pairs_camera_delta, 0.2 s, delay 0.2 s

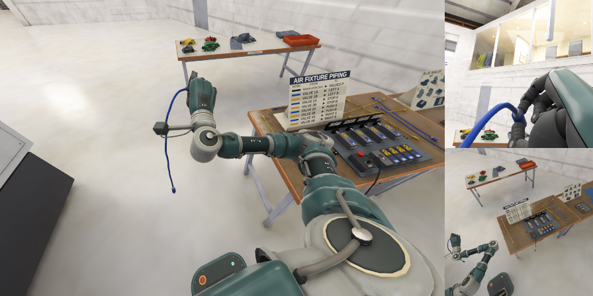R -103 -188 470, -40 -45 80, 27 -89 -36, 2, tips 16 34 107, 19 59 108, 6 43 66, -10 40 60, -20 37 57. Base. Head -23 50. Camera 1561, 0 -63 -77

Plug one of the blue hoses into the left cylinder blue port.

position x=+2 y=+0 z=-2 rotation rx=+0.0 ry=-0.1 rz=+0.1 grip=-2 thumb thumb_x=+5 thumb_y=+24 thumb_z=-17 index index_x=+5 index_y=-23 index_z=-17 middle middle_x=+0 middle_y=+0 middle_z=+0 ring ring_x=+0 ring_y=+0 ring_z=+0 little little_x=+1 little_y=+0 little_z=+0 | base forward=-43 left=-60 turn_left=+3.0 | head pan=+0.1 tilt=-0.1
